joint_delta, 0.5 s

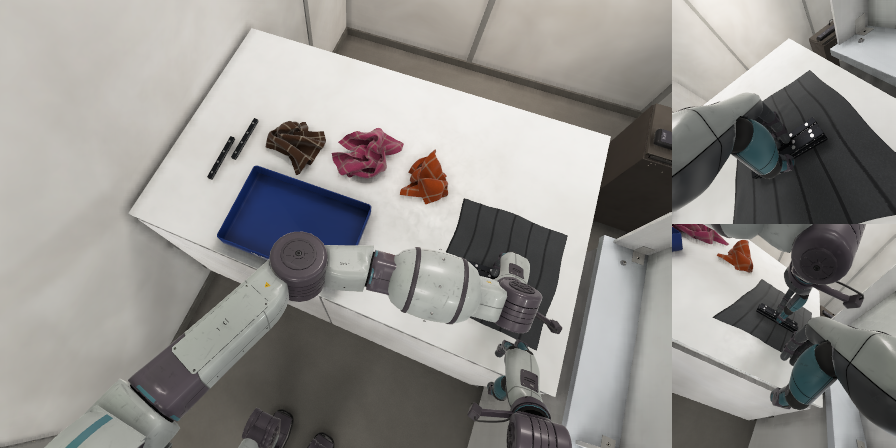R joints 30 37 16 135 40 -98 16, 552 -387 894, 0 1 -100, 100 0 0, 56, tips 21 20 154, 30 96 155, 6 97 154. L joints 105 -9 -89 69 39 -83 84, 773 -337 843, 0 1 -100, -100 -5 0, 22, tips 22 -37 153, 30 -80 155, 6 -79 154. Torso joints 404. Base. Camera 404 -83 1847, 30 20 -93, 45 -89 -4

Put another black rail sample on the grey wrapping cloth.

R500500499500499500500499t500500500i500500500m500500500 L531523525543523456504499t500500500i500501500m500500500 T501 B500500500
